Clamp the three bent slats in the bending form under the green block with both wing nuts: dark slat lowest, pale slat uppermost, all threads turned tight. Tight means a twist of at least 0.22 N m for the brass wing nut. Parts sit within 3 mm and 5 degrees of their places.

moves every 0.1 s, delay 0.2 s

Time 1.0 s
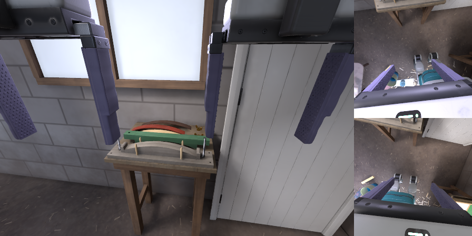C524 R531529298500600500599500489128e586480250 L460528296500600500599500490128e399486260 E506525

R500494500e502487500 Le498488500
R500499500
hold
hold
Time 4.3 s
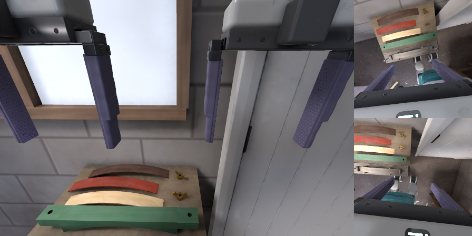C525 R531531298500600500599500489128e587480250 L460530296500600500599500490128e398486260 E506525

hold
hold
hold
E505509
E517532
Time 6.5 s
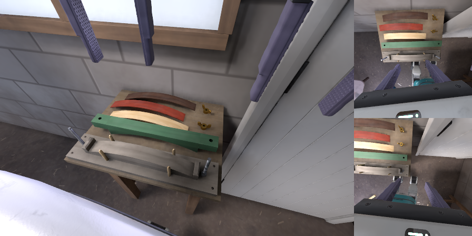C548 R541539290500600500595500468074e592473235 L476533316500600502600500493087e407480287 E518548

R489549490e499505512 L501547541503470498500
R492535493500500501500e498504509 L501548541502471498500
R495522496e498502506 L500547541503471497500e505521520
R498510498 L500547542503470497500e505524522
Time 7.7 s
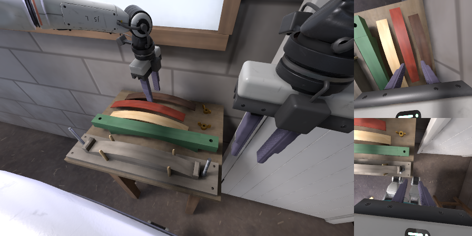C548 R536566285500600500595500468037e592476240 L477596370503599512531488594055e417510315 E518548

L506504523
L504499512501500499500
hold
hold
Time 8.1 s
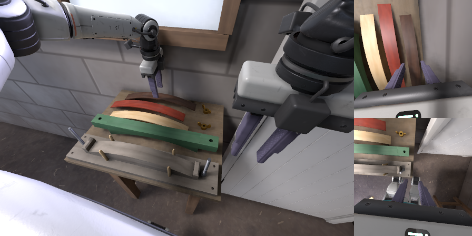C548 R536566285500600500595500468037e592476240 L479601383503599513522486597055e427517320 E518548

hold
hold
hold
L500507499499500500500
L500513499499500501500
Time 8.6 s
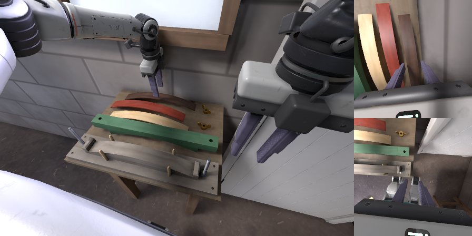C548 R536566285500600500595500468037e592476240 L479601383504599514522486597055e427518320 E518548

L500516500
L500515501
L500513501
L501509502
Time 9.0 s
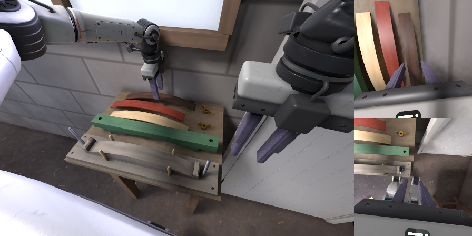C548 R536566285500600500595500468037e592476240 L479604383503599513522487597055e428520320 E518548

L501505501
hold
hold
L500500500500500500481
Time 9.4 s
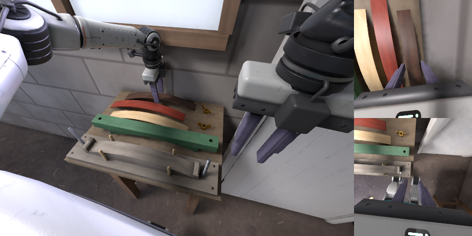C548 R536566285500600500595500468037e592476240 L479609384503599513522487597055e429522321 E518548

hold
hold
hold
hold
hold
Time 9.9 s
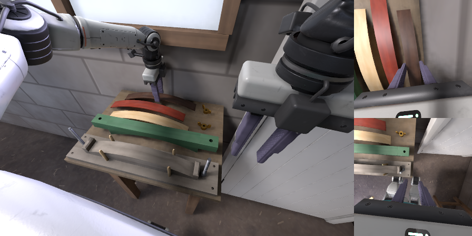C548 R536566285500600500595500468037e592476240 L479609384503599513522487597044e429522321 E518548

hold
L500500500500500500490
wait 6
L499492500509500498500
L499482500518500496500e464484488
L500466499514500496500e470483488
L501455497504500498500e485482490
L499456483497500500500e490480490
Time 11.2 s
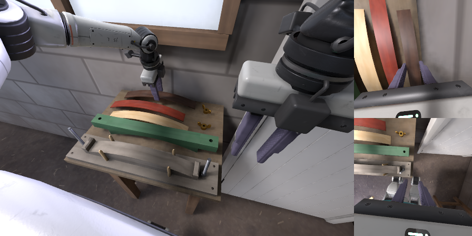C548 R536566285500600500595500468037e592476240 L479606384505596526522473594044e421518319 E518548

L497466466493501502500e488482489
L494481451489501503500e488486490
L493496442485500504500
L493503438486500504500
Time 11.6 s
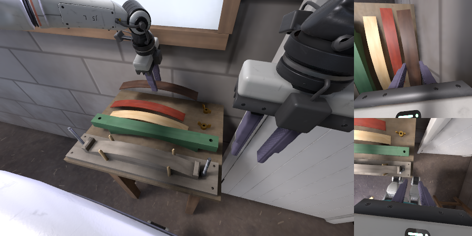C548 R536565285500600500595500468037e592476240 L478588376507596526522473594044e415510314 E518548

L493503437488501503500
L493503437491501502500e482495489
L493503437494500501500
L493503437495500501500
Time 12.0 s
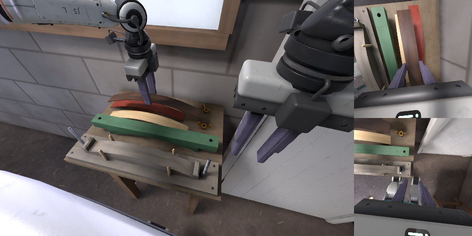C548 R536565285500600500595500468037e592476240 L476587354502599510523489597044e409508310 E518548

L493504437496500501500
L493505441496500501500e488498490
L493506448e491497491
L494505462
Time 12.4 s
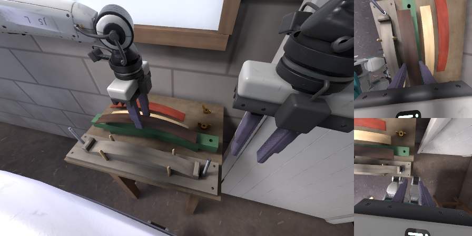C548 R536566285500600500595500468037e592476240 L473588323501600503524497597044e400507305 E518548

L496504476
L498502489
L500501497
hold
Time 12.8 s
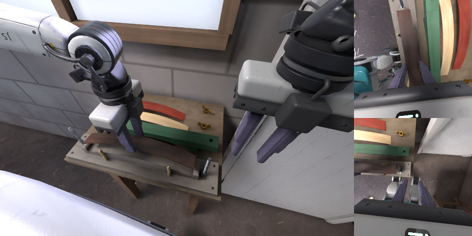C548 R536565285500600500595500468037e592476240 L470590307500600501524499597044e397506302 E518548

hold
hold
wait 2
L499505500
L499511499500501501500
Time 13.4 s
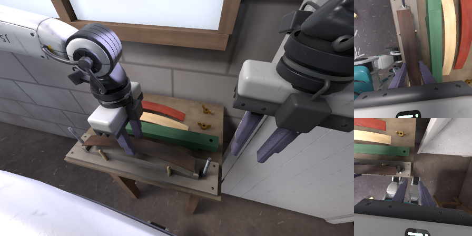C548 R536565285500600500595500468037e592476240 L470591306500600500524500597044e397506302 E518548

L499516500
L500518500
L500515500
L500510500
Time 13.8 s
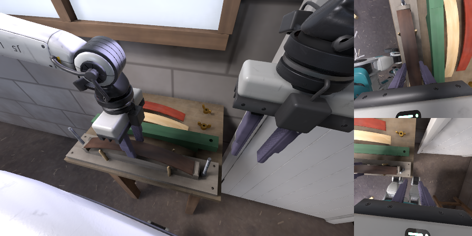C548 R536565285500600500595500468037e592476240 L470596306499600500525500597044e398507303 E518548

hold
L500501500
hold
hold
L500501500500500500511
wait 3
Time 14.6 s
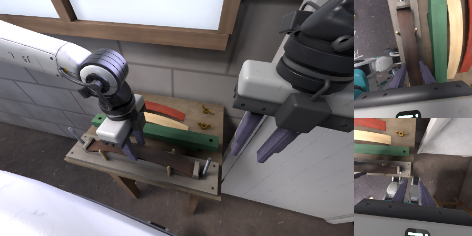C548 R536565285500600500595500468037e592476240 L470599306499600500525500597044e398509305 E518548

hold
hold
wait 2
L500493500
L500486503
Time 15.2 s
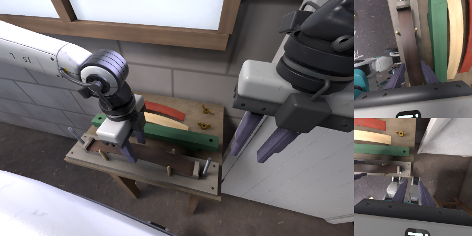C548 R536565285500600500595500468037e592476240 L470600306499600500525500597055e399509305 E518548

L499484519e496494495
L497488535
L497495548
L496502556
